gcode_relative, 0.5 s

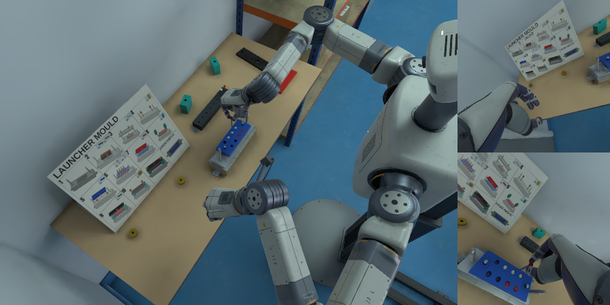R 568 -37 168, 0 0 -100, 99 -17 0, 0, tips 15 36 125, 16 56 126, 7 44 67, -10 41 59, -22 40 53. L 449 319 243, -1 0 -100, -100 -9 1, 23, tips 14 -28 125, 24 -65 125, 6 -66 126, -10 -40 66, -22 -39 60. Base. Camera 324 591 1045, 19 -48 -86, -93 -37 0

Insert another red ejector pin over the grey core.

T1 G91 G1 X-27.4 Y34.9 Z-7.4
T2 G91 G1 X0.0 Y0.0 Z0.0 A0.0 B0.0 C0.0 S22.9
